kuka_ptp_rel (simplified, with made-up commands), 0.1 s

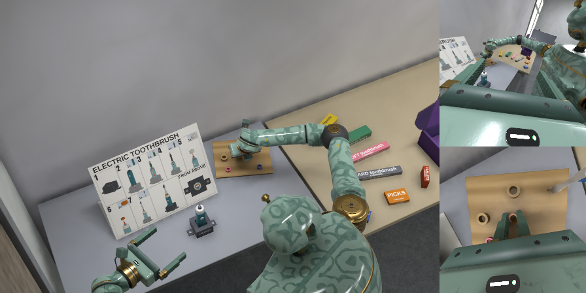R joints 100 53 -99 92 -143 87 53, 624 -361 29, 37 -23 -90, -53 -85 0, 17. L joints 48 50 3 117 163 -90 173, 409 203 343, -3 -100 -7, -100 3 2, 110. Torso joints 228. Base. Camera -254 666 1729, 44 -46 -77, -74 -67 -2

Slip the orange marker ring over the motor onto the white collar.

R: PTP_REL {A1 1.95, A2 0.30, A3 0.20, A4 1.44, A5 0.53, A6 1.96, A7 -1.61}
R: GRIP(0.4)
